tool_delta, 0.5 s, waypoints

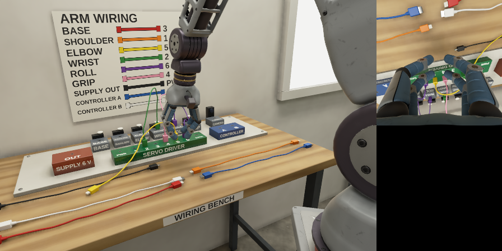R -36 268 700, -14 98 11, -95 -10 -30, 20, tips 18 -18 147, 18 18 147, -18 17 147, -18 -17 147. Camera 376, -1 34 94, 100 4 0

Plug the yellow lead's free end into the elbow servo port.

R525607487486554541508t500495500i500505500m500505500r500495500
